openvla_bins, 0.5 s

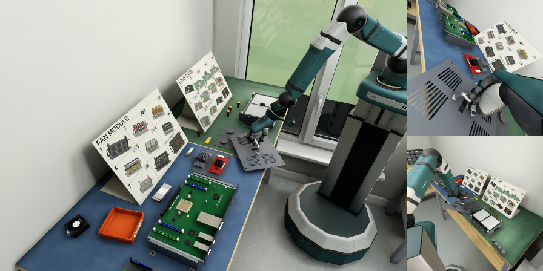R 241 32 1227, -1 78 63, -98 12 -16, 5, tips 15 36 124, 22 56 125, 3 56 126. Base. Camera 832, 0 -79 -62

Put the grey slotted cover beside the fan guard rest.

128 133 131 128 128 127 0 128 128 128 128 127 128 128 127 127 128 128 128
